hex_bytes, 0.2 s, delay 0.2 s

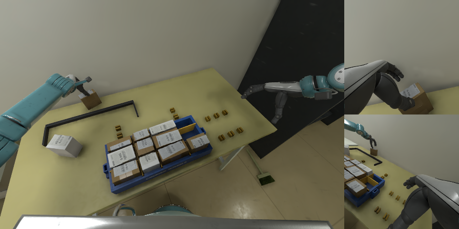R 318 394 338, -32 93 -18, -49 0 87, 96, tips 16 -21 118, 21 115 119, 4 116 120. L -460 489 550, 4 93 36, 67 24 -70, 61, tips 15 -9 125, 21 -85 125, 4 -85 125. Base. Head 1 52. Camera 610, 0 79 62, 100 0 0

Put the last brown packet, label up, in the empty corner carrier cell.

8008008008008008000008008008008008008008008008007FA80B8258008008005DC800800800800800800800800800800800800800800
